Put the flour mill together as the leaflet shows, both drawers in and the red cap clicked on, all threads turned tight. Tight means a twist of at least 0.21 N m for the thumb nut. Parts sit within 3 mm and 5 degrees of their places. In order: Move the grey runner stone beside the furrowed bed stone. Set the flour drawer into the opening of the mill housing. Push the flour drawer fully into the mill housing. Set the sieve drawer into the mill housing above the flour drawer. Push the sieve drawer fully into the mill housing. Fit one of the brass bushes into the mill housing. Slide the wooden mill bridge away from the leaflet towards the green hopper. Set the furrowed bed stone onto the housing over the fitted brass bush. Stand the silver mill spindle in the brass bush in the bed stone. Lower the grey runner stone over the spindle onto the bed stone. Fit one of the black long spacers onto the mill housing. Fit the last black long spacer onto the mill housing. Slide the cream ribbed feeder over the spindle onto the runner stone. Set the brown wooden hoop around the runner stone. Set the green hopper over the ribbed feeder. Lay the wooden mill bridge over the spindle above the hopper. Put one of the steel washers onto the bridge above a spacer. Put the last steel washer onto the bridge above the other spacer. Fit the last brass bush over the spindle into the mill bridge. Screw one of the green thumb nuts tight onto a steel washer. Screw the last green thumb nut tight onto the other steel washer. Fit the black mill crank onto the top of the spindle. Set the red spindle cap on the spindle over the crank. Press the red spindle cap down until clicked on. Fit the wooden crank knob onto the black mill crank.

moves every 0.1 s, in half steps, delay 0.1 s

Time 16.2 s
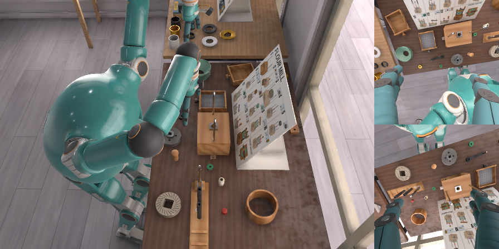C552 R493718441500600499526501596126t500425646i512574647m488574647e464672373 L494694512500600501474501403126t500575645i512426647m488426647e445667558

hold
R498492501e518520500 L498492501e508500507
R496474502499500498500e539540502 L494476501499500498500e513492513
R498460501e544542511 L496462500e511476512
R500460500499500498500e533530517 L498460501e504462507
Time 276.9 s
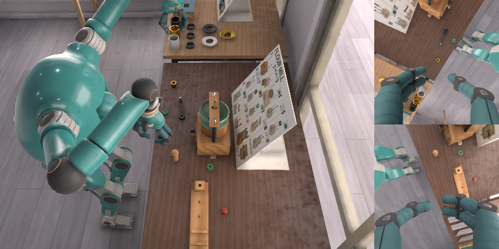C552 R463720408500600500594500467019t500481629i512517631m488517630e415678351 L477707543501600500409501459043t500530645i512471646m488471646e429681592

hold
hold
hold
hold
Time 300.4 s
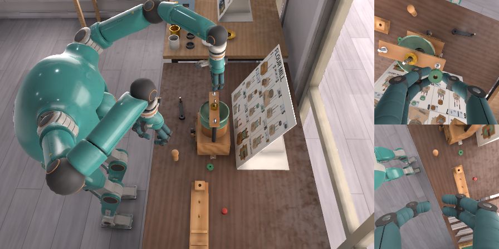C552 R462720408500600500594500467019t500481629i512517631m488517630e415678351 L518734486500600501479500598018t500518645i512482646m488483647e460680533

hold
L498510501
L497520504501500502500
L496526504
L497526504499498503500
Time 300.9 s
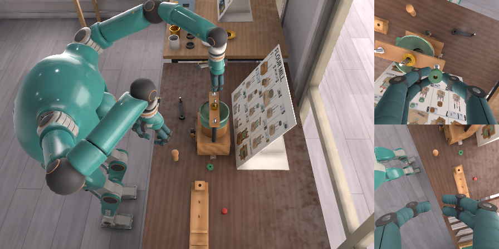C552 R462720408500600500594500467019t500481629i512517631m488517630e415678351 L517737487500600501479499598018t500518645i512482646m488483647e460681534

L497524504
L498520501
L500516500
L500516500
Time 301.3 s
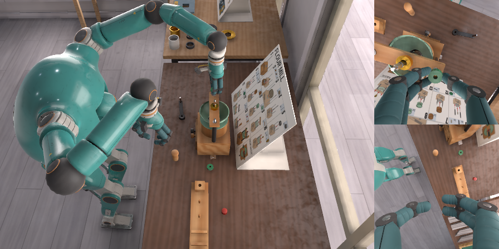C552 R462720408500600500594500467019t500481629i512517631m488517630e415678351 L517742487499600500478499597018t500518645i512482646m488483647e461683536

L498516501
L498514501
hold
hold
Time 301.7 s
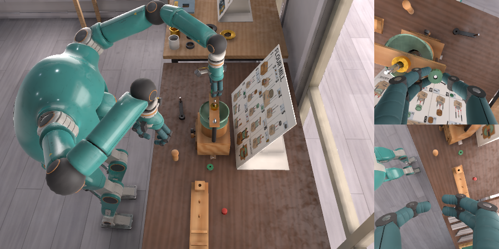C552 R462720408500600500594500467019t500481629i512517631m488517630e415678351 L517744487499600500478499597018t500518645i512482646m488483647e461684536

L500504500500550500500
L502502499500600500500
L502502499502618499500
L501502497501622497500
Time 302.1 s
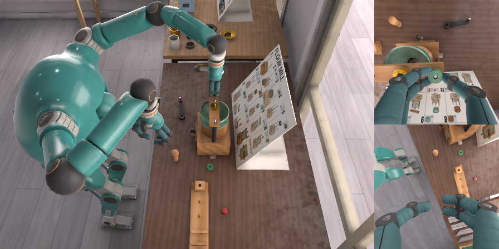C552 R462720408500600500594500467019t500481629i512517631m488517630e415678351 L517744487499600501524500597018t500518645i512482646m488483647e462685536

L499502498499622498500e501506506
L499502498500620500500
L498502496502620499500
L498502496499622498500
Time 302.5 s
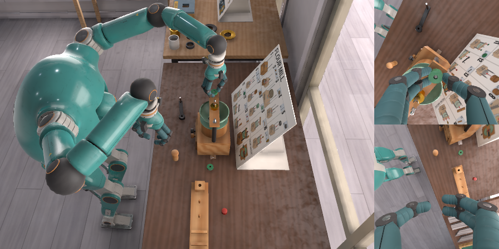C552 R462720408500600500594500467019t500481629i512517631m488517630e415678351 L517744486500600501591500542018t500518645i512483646m488484647e462687537

L496502497499622498500t500484494m500512496
L496502497499620498500
L496502497499622498500
L496502497499620498500i500514494m500511496
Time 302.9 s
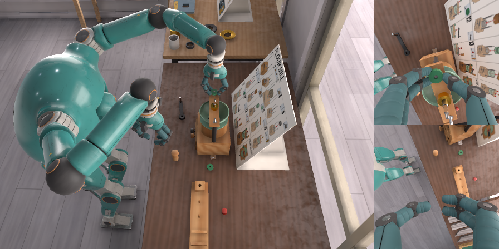C552 R462720408500600500594500467019t500481629i512517631m488517630e415678351 L517745486501600500589499455018t500518645i512483646m488484646e463690538

L496502497499620498500e502504504
L495502498499620498500m500510496
L495502498499620498500
L496502500499622498500
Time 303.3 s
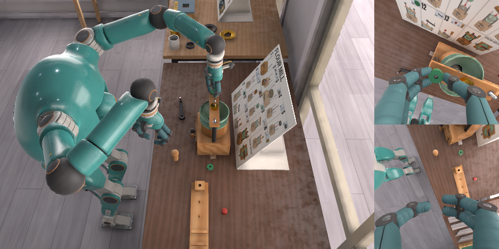C552 R462720408500600500594500467019t500481629i512517631m488517630e415678351 L516745486501600499520499402018t500518645i512483646m488485646e464692540

L496500500500620500500
L496500500500618500500t500483492i500515494m500511496
L496502500499618498500
L496500502499622498500
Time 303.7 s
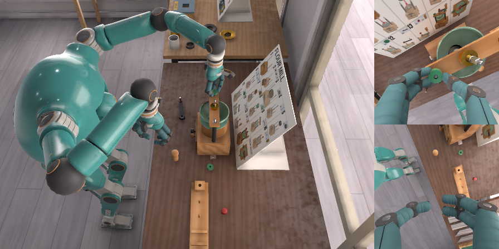C552 R462720408500600500594500467019t500481629i512517631m488517630e415678351 L516745486500600499445499416018t500518645i512482646m488484646e464694540

L496500502500620500500t500482493i500517494m500513496
L499500503500620500500t500481492i500518493m500513495e501504497
L499500503500620500500m500514495
L499500503500612500500
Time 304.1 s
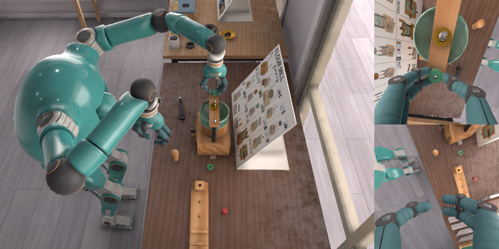C552 R462720408500600501594500467019t500481629i512517631m488517630e415678351 L516745487499600499400499502018t500517645i512482646m488484646e465696541

L498500501500570500500
L498500501498524501500
Lt500483492m500513495
hold
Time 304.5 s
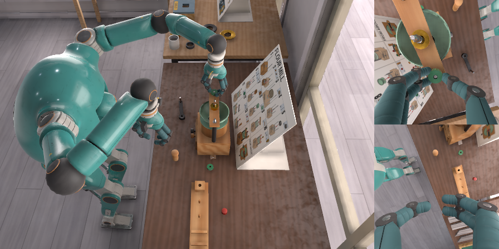C552 R462720408500600500594500467019t500481629i512517631m488517630e415678351 L516745487499600499410499544018t500517645i512482646m488484646e465697540

Lt500487495i500514495m500510497
Lt500495499i500505499m500504499
Lt500501500i500499500m500499500
Lt500502500i500498500m500498500
Lt500503500i500497500m500497500
Lt500504500i500497500m500497500
Lt500505500i500495500m500494500
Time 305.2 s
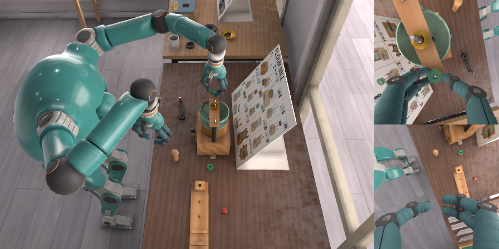C552 R462720408500600500594500467019t500481629i512517631m488517630e415678351 L516745487498600499410499544023t500520645i512479646m488480647e465697540

Lt500504500i500495500
Li500498500m500497500
Li500501500
L500500500502492499500t500501500
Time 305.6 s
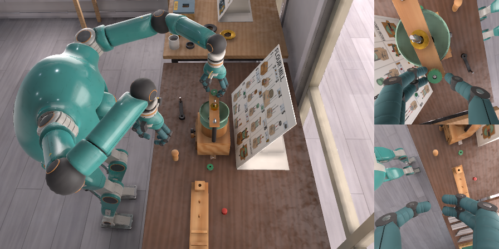C552 R462720408500600500594500467019t500481629i512517631m488517630e415678351 L516745487498600499410499543033t500525645i512474646m488475647e465697540

L499500498502452499500i500501500
L499498494502406499500
L500498496502386499500
L501500497500382500500
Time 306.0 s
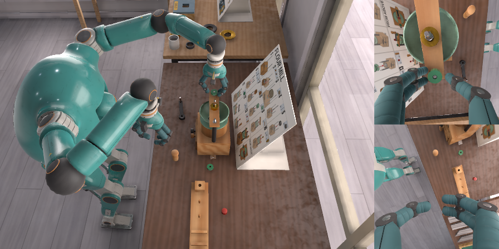C552 R462720408500600500594500467019t500481629i512517631m488517630e415678351 L516745487499600500400499509033t500525645i512475646m488475647e465696540

L502500499501380502500e496490497
L502498499501382502500
L501498497501382502500
L502502499501382502500
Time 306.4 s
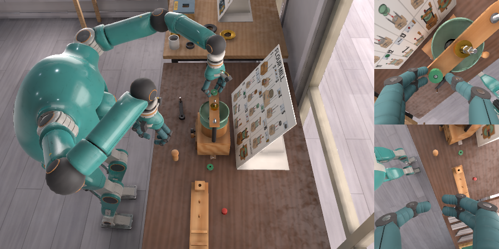C552 R462720408500600500594500467019t500481629i512517631m488517630e415678351 L516744486500600500431500428033t500526645i512475646m488475647e464694539

L502500499500380500500
L502500499500382500500
L501500502501382502500e496486497
L501500502501380502500
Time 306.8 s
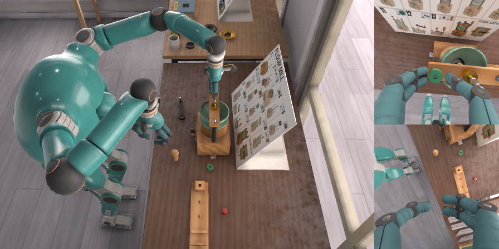C552 R462720408500600500594500467019t500481629i512517631m488517630e415678351 L517744486500600500512500401033t500526645i512475646m488475647e464693539

L503500501501380502500
L503500501501382502500
L501500502501382502500
L499500503501382502500
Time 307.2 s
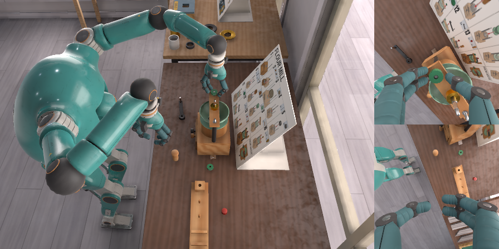C552 R462720408500600500594500467019t500481629i512517631m488517630e415678351 L517744486499600500585501448033t500526645i512475646m488475647e463691538

L499500503500382500500
L501500502500380500500e495482498
L500500500501380502500
L498500501501382502500
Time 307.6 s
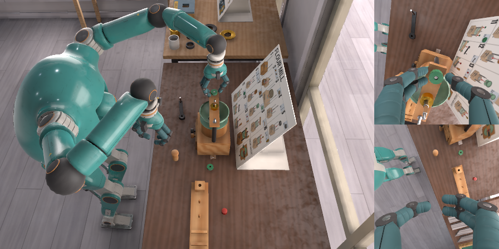C552 R462720408500600500594500467019t500481629i512517631m488517630e415677351 L517745487500600500594500534033t500526645i512475646m488475647e463688538

L498502501501382502500
L498498501501380502500
L498500501501382502500
L498500501500388500500t500496500i500504500m500505500
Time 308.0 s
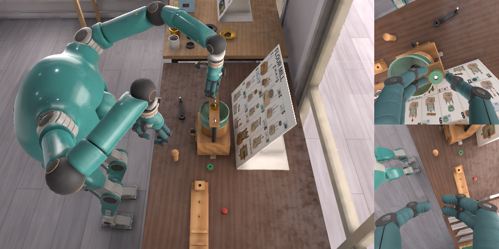C552 R462720408500600500594500467019t500481629i512517631m488517630e415677351 L517745487500600500533500594033t500526645i512475646m488475647e462685537

L498500501500432500500t500490500i500510500m500506500
L500500500498476501500t500495500i500506500
Lt500495500i500505500m500506500
Lt500496499i500503499m500504499
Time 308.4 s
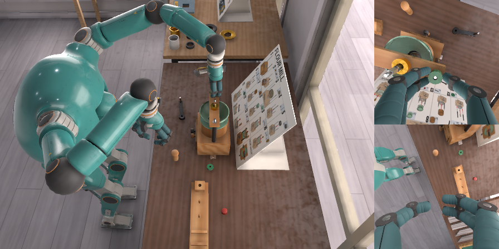C552 R462720408500600500594500467019t500481629i512517631m488517630e415677351 L516744487500600500480500598022t500520646i512481647m488479647e461684537

Lt500486495i500509497m500510497
Lt500479490i500515494m500516493
Lt500484493i500511496m500512495
Lt500487495i500509497m500510496
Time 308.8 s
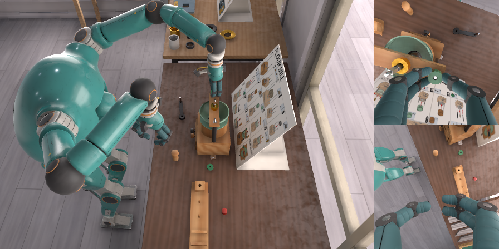C552 R462720408500600500594500467019t500481629i512517631m488517630e415677351 L516745487500600500480500598018t500517645i512483646m488481647e461684537

hold
Lt500487495
L500498500500508500500
L502498499500546500500
L502500499500588500500
